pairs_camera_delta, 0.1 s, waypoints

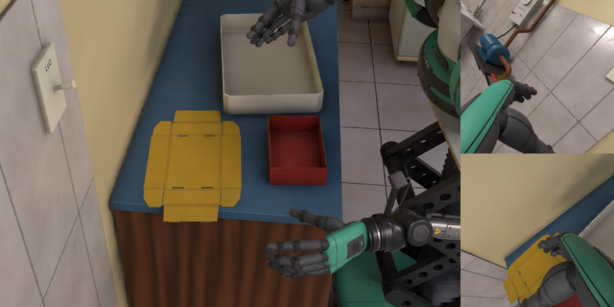R 85 -238 1332, -50 85 -17, -64 -23 73, 96, tips 15 -12 123, 21 106 124, 4 106 125, -13 107 122, -28 104 102. L 94 133 1103, -92 -15 37, 39 -45 80, 96, tips 15 12 123, 21 -106 124, 4 -106 125, -13 -107 122, -28 -104 102. Base. Camera 981, -1 -76 -65

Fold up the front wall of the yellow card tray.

R: position x=-10 y=+46 z=+39 | L: position x=+0 y=+38 z=+32 | base forward=+0 left=+0 turn_left=+0.0
